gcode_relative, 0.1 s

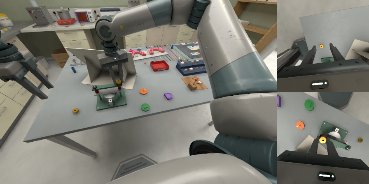R 550 -41 148, 0 -1 -100, -16 99 -1, 31. L 550 297 179, 0 0 -100, 100 -8 0, 60. Camera 130 -24 503, 64 -21 -74, -31 -95 0

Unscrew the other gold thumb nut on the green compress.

T1 G91 G1 X0.5 Y0.0 Z0.0 A0.0 B0.2 C12.4 S22.1
T2 G91 G1 X0.0 Y0.1 Z0.0
